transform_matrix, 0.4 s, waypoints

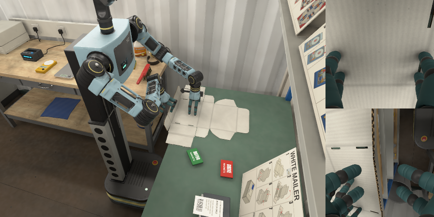R 295 65 929, 32 -1 -95, -94 12 -32, 47, tips 19 -31 115, 19 31 115, -19 32 116, -19 -31 115. L 436 191 874, 0 0 -100, 5 100 0, 112, tips 19 66 132, 19 -66 131, -19 -66 131, -19 66 131. Base. Camera 563 -888 1846, -22 71 -67, 97 25 -6
right matrix: -0.117 -0.939 0.324 0.295 -0.993 0.121 -0.009 0.065 -0.030 -0.323 -0.946 0.929; gripper: 0.047; thumb: 0.019 -0.031 0.115; index: 0.019 0.031 0.115; middle: -0.019 0.032 0.116; ring: -0.019 -0.031 0.115
left matrix: -0.999 0.054 0.004 0.436 0.054 0.999 0.002 0.191 -0.003 0.002 -1.000 0.874; gripper: 0.112; thumb: 0.019 0.066 0.132; index: 0.019 -0.066 0.131; middle: -0.019 -0.066 0.131; ring: -0.019 0.066 0.131
base: 0.000 0.000 0.000

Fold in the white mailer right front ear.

right matrix: -0.381 -0.917 0.122 0.269 -0.922 0.387 0.029 0.048 -0.074 -0.102 -0.992 0.937; gripper: 0.061; thumb: 0.019 -0.038 0.122; index: 0.019 0.039 0.121; middle: -0.019 0.039 0.122; ring: -0.019 -0.038 0.122
left matrix: -0.998 0.061 0.011 0.435 0.061 0.998 -0.009 0.191 -0.012 -0.008 -1.000 0.864; gripper: 0.100; thumb: 0.019 0.060 0.133; index: 0.019 -0.061 0.133; middle: -0.019 -0.064 0.132; ring: -0.019 0.060 0.134
